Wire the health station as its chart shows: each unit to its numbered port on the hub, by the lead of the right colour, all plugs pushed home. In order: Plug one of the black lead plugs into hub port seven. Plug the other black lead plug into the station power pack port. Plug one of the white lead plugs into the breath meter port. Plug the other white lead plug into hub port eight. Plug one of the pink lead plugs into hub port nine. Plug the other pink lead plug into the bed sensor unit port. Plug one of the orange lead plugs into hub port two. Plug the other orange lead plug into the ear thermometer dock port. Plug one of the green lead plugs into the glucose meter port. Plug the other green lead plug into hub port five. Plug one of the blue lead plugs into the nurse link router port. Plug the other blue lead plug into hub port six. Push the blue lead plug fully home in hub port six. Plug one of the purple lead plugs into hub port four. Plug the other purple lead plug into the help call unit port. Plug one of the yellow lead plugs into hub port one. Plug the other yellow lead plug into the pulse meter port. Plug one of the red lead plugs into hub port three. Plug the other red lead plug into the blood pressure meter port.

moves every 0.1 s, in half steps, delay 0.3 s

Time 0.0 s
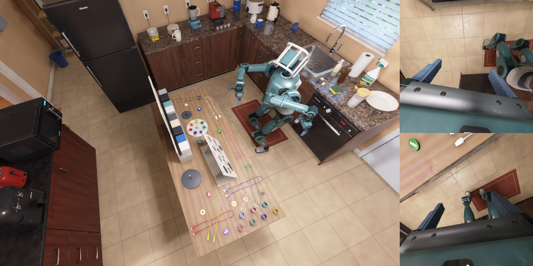C558 R564818538500600499491501600110e583782609 L674803440501600500491500600110e609752479

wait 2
R502500496497502499500
R504502491491506496500
R506502487487510494500
R510500482482516490500e498504515
R512496474477520488500e498500520
R515492470472524484500e498506527
R517488466467528480500e496514528
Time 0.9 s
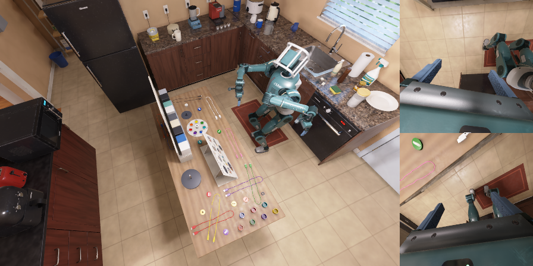C558 R565818535504599490499510599110e582783611 L674804440501600500491500600110e609752479

R519482465464534475500e495516531
R519472463461538467500e498516539
R519460463460542461500e499520540
R518448464458544453500e500524542
R514436468455546445500e501524544
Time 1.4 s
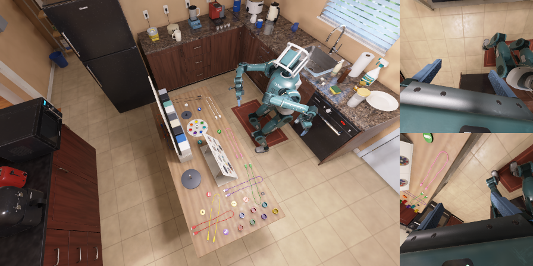C558 R570814525517588456533537587110e582786619 L674803440501600500491500600110e609752479

R509424476455548438500e503526547
R501412486456550431500e506526552
R489404497454548425500e509522558
R478400511455546418500e512528554
R466394525453544407500e514532554
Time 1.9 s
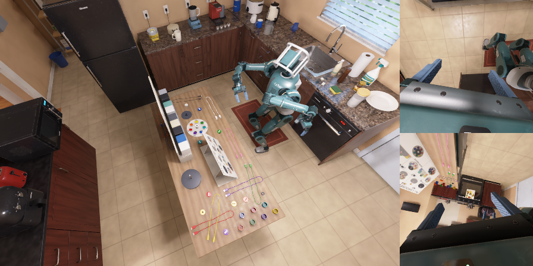C558 R573794518526548416585530543110e582792631 L674803440501600500491500600110e609752479

R455394541451538404500e517526555
R444402558450534402500e521524558
R435410570449532400500
R429422580447526401500
R427434591444522403500
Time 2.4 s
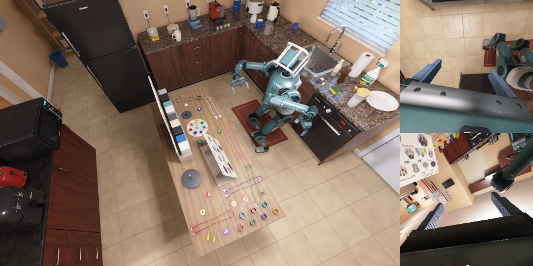C558 R563766527505490401589456508110e586799647 L674804440501600500491500600110e609752479

R427454596443520406500
R430470596444520408500
R434486596444518412500e525496541
R440502595445520417500
R449520589448520422500
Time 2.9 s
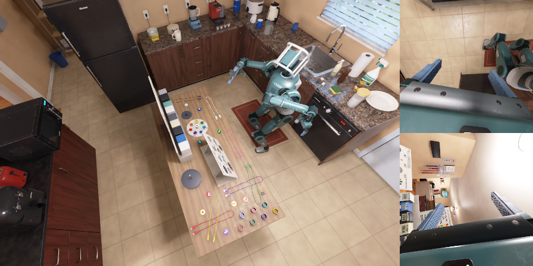C558 R543750552457459419524409534110e593802661 L674803441501600500491500600110e609752479

R460536585453520426500e521492527
R471548579456522431500e521482527
R482554574461524435500e519484524
R492562568465524439500e518490522
R502568564467526443500e517492520
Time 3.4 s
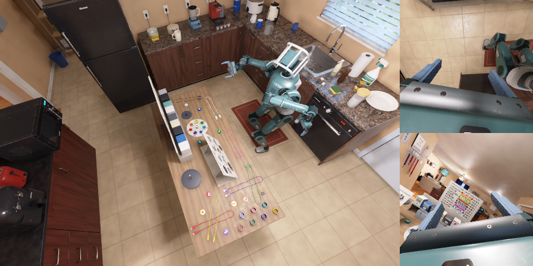C558 R530757576418475449473439574110e600800670 L674803440501600500491500600110e609752479

R509566560473526448500e517492520
R515564556476526453500e515492517
R521562550481524458500e515494517
R525556545484522463500e514490512
R527548540488522468500
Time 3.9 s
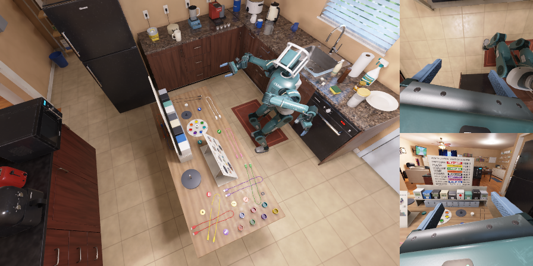C558 R531775594404511473471480594110e605797675 L674804440501600500491500600110e609752479

R526544536491520473500
R522536529494516478500
R519528524495512484500
R516520518497510488500
R511512510499506491500
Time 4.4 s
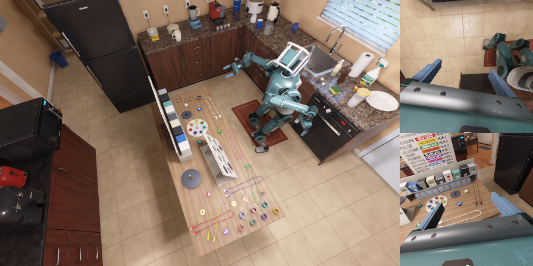C558 R538788604408536488486498599110e608796678 L674804440501600500491500600110e609751478

R504504502500502496500
hold
hold
R500500500
L503498501501500497500
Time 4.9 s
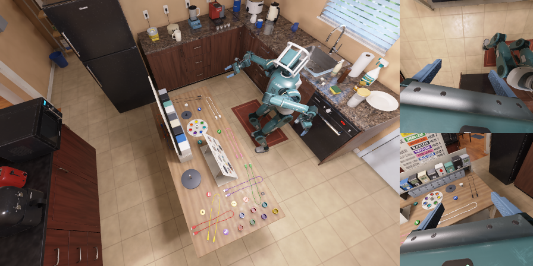C558 R540791607410542492491500600110e608796679 L674803440501600500491500600110e609751478

L507494500501502495500e500512496
Re501494502 L513492499505504492500e498516489
L519488500507506489500e498518485
L523482500507506484500e494522483
L528476500509508480500e494526478
L531470500512508477500e496530474
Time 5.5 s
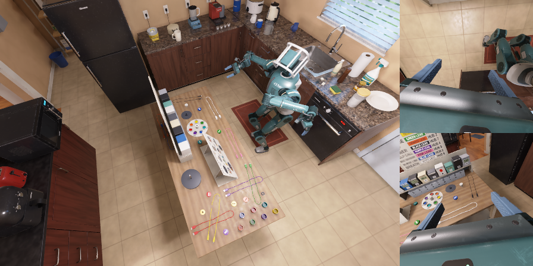C558 R540791607410542492491500600110e609796679 L677802440507600503494497600110e609754477

L534464503515508475500e496538470
L535456504517508471500e496544467
L534448505521508469500e498546466
L533438508526508466500e502548464
L527428509528506462500e507552461
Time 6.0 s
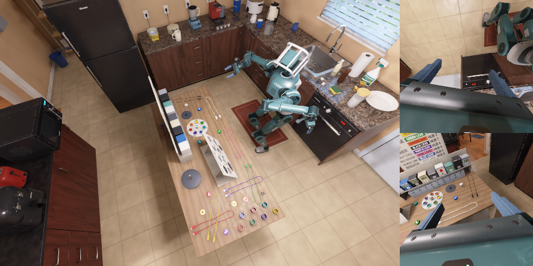C558 R540791607410542492491500600110e609796679 L685792441530594514499485599110e608764469

L519418512530502461500e511560456
L507410515533498459500e515562456
L495404515537494457500e523564453
L476398515538488454500e527568456
L455396515539482453500e534564456
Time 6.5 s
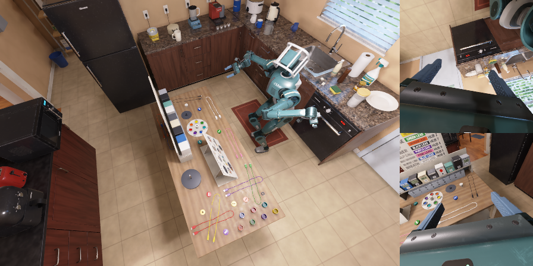C558 R540791607410542492491500600110e609796679 L691771444561570537493459591110e610779458

L436398513538474451500e544560452
L420410511530468449500e552562454
L411424512517464443500e563556453
L412440513502462433500e569550456
L420454518485466420500e573538458
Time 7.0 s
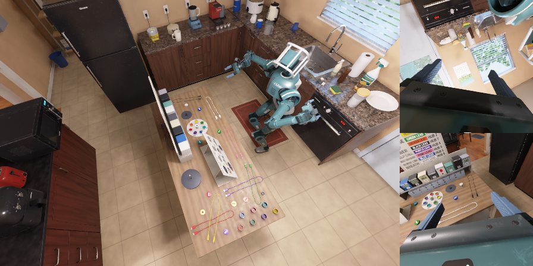C558 R540791607410542492491500600110e609796679 L677743448571521567453443567110e621796445

L425462522473472409500e579530461
L422470526468476400500e586522464
L414478529466480394500e590508467
L404488528467482391500e584494473
L394500527470484389500e584480477
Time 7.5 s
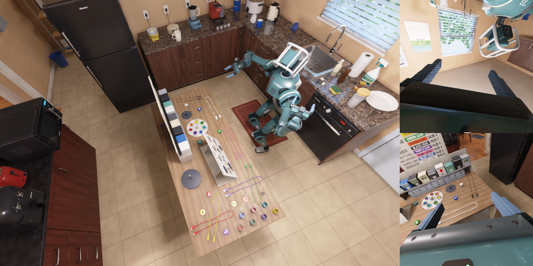C558 R540791607410542492491500600110e609796679 L654730453548485587413509549110e642806435

L386516525473484386500e582468481
L381534523475484382500e576460487
L380550519478482382500e568448492
L374556520486478380500e556432496
L368536522499470386500e547422504
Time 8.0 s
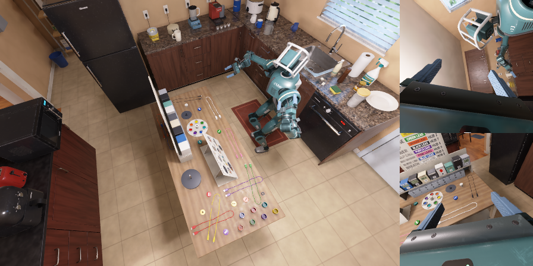C558 R540791607410542492491500600110e609796679 L624733459511478597470592524110e664800429

L380498521514462415500e532426506
L395464517523458446500e521440508
L414448508527458467500
L418450500528458473500
L423454493529458475500
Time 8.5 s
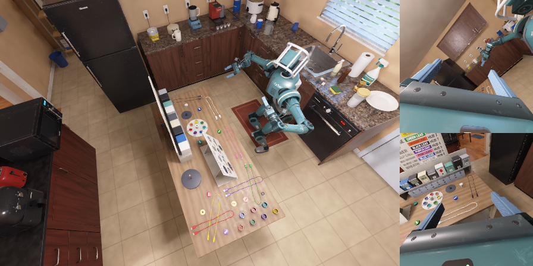C558 R540791607410542492491500600110e609796679 L591738465466482592547581534110e676781430

L428462485530456477500
L434470479529456478500
L441480472528458481500
L445488468530458480500
L452498464528458481500
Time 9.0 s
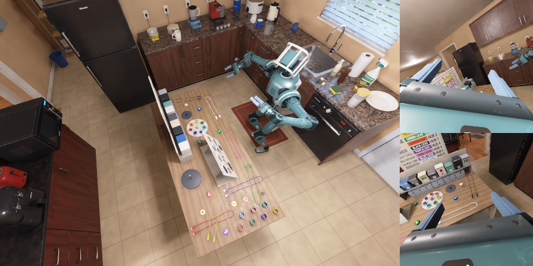C558 R540791607410542492491500600110e609796679 L570728462428474565544555571110e679770432

L460504461526456482500
L467510457526456482500
L477516455523458484500
L485522453521458485500
L493526453521460485500
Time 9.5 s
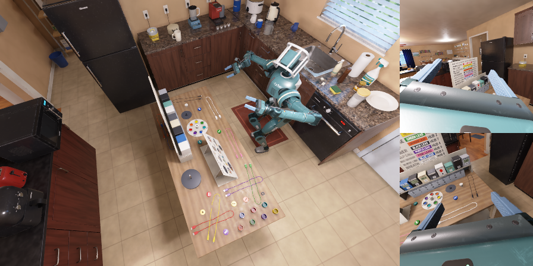C558 R540791607410542492491500600110e609796679 L557729451405478523517527595110e682760437

L498528454518460487500
L505530455516460488500
L512530455515462491500
L520530455514462492500
L523530460513464490500
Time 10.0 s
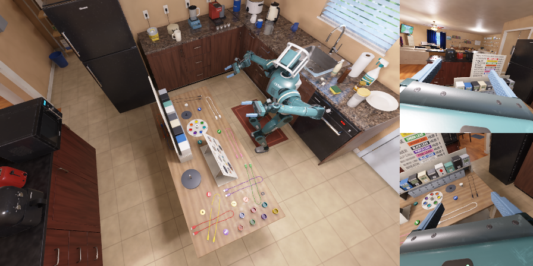C558 R540791607410542492491500600110e609796679 L556736439402490482481509598110e684751442

L528526465509466492500
L530524468508468493500
L531522470509468495500
L530520472507470496500
L530518477504474495500
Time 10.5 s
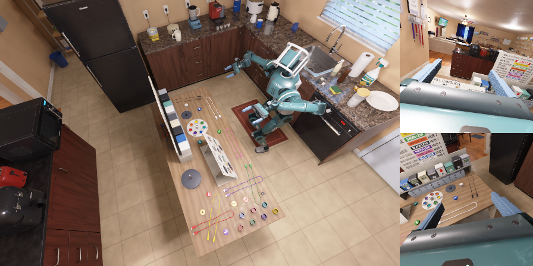C558 R540791607410542492491500600110e609796679 L563744428413500450450501587110e685746447

L531516479502476496500
L529512482503478498500
L525510487502482496500
L523508491501484497500
L518506491502488499500
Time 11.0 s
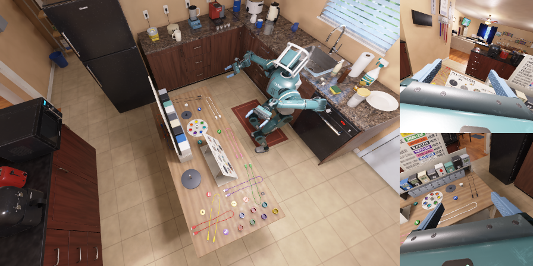C558 R540791607410542492491500600110e609796679 L571749421428505430430499572110e685742450

L515506493502490499500
L511504495500492500500
hold
L502500499
hold
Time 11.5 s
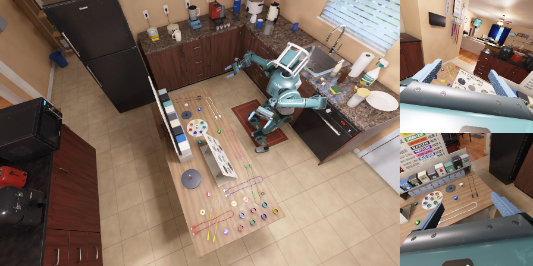C558 R540791607410542492491500600110e609796679 L576750419437507423423500563110e685740452

hold
L491514512500508500500e500524477
L483530529501520497500e503546458
L467552550501536497500
L456570574502550499500
L451582588502558499500
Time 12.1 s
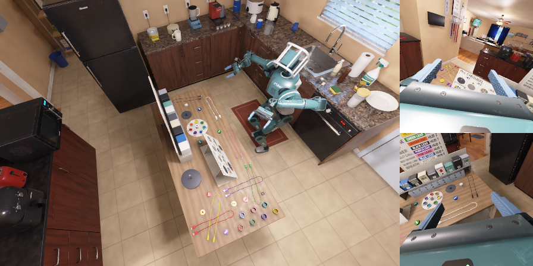C558 R540791607410542492491500600110e609796679 L574753422432508427427500569110e686745447

L450584591500560500500e493576458
L452582595497554507500
L457572599496546512500
R498500501500502500500 L467550588497528514500
L477530575497514511500
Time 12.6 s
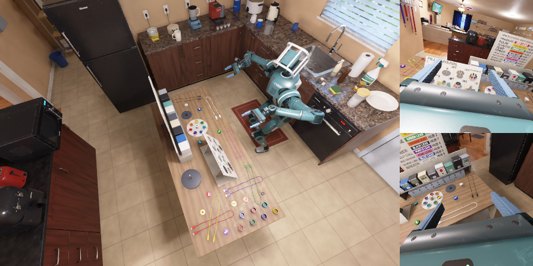C558 R540791607410542492491500600110e609796679 L562775446405507470470500595110e684766434

L482520563499506510500
L483520564500502500500e418656500
L484520573505502481500e396628521
R500500500 L483520592505506466500
L485526603505508457500
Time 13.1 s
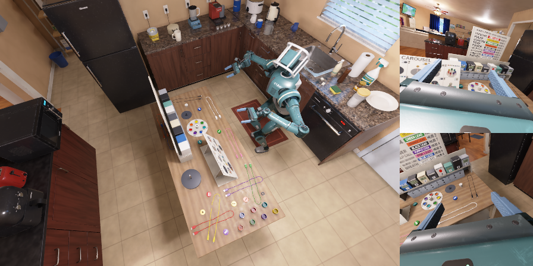C558 R540791607410542492492500600110e608796679 L555784466401498484484500599110e666802429

L485528610506508452500
L488524596505506457500
L493516570500504469500
L497508534500502484500
L499502510
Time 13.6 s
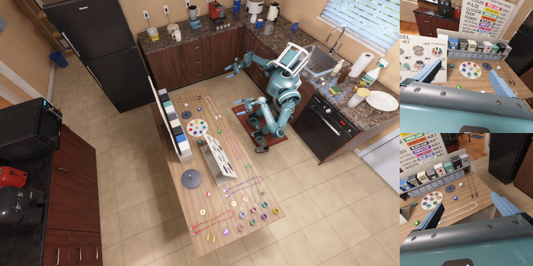C558 R540791607410542493492500600110e608796679 L550790493407536491490500599110e629815443

hold
L500500500
hold
B502499497
B507495490
R498502501 B514490481
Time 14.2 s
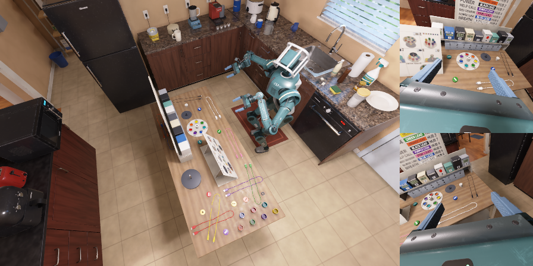C558 R540791607410542492492500600110e608796679 L550791498410542491491501600110e623814447

B521485471
B528479461
B534475453
B538471447
B542468441
